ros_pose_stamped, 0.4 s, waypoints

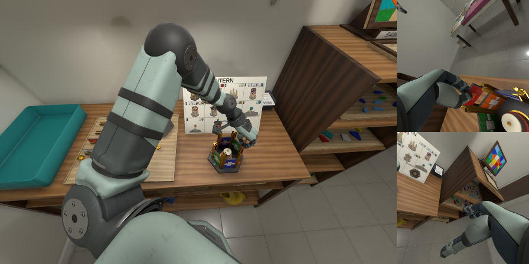R 404 -253 422, 1 0 -100, 100 0 1, 81, tips 13 -10 103, 18 89 104, 3 90 105, -11 90 102. L 490 59 172, 6 -8 -100, -6 100 -8, 0, tips 13 -32 104, 20 -46 105, 7 -45 105, -8 -36 47. Base. Head 33 53. Camera 116 39 684, 51 33 -80, 55 -84 0
right_pose: {position: {x: 0.4039, y: -0.2529, z: 0.4218}, orientation: {x: 0.707, y: 0.707, z: 0.003, w: 0.003}}
right_gripper: {position: 0.0806}
right_thumb: {thumb_x: 0.0125, thumb_y: -0.0103, thumb_z: 0.1033}
right_index: {index_x: 0.0178, index_y: 0.0890, index_z: 0.1043}
right_middle: {middle_x: 0.0033, middle_y: 0.0896, middle_z: 0.1053}
right_ring: {ring_x: -0.0106, ring_y: 0.0899, ring_z: 0.1022}
left_pose: {position: {x: 0.4896, y: 0.0585, z: 0.1722}, orientation: {x: -0.031, y: 0.998, z: -0.040, w: 0.030}}
left_gripper: {position: 0.0005}
left_thumb: {thumb_x: 0.0133, thumb_y: -0.0320, thumb_z: 0.1038}
left_index: {index_x: 0.0196, index_y: -0.0456, index_z: 0.1051}
left_middle: {middle_x: 0.0068, middle_y: -0.0445, middle_z: 0.1052}
left_ring: {ring_x: -0.0082, ring_y: -0.0365, ring_z: 0.0465}
base: {forward: 0.0000, left: 0.0000, turn_left: 0.000}
head: {pan: 0.578, tilt: 0.920}

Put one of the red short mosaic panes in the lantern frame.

right_pose: {position: {x: 0.4039, y: -0.2530, z: 0.4218}, orientation: {x: 0.707, y: 0.707, z: 0.000, w: 0.000}}
left_pose: {position: {x: 0.4896, y: 0.0585, z: 0.1482}, orientation: {x: -0.031, y: 0.998, z: -0.038, w: 0.028}}
left_gripper: {position: 0.0000}
left_thumb: {thumb_x: 0.0155, thumb_y: -0.0514, thumb_z: 0.0951}
left_index: {index_x: 0.0186, index_y: -0.0376, index_z: 0.1021}
left_middle: {middle_x: 0.0038, middle_y: -0.0316, middle_z: 0.0982}
left_ring: {ring_x: -0.0082, ring_y: -0.0366, ring_z: 0.0466}
base: {forward: -0.0005, left: -0.0003, turn_left: 0.000}
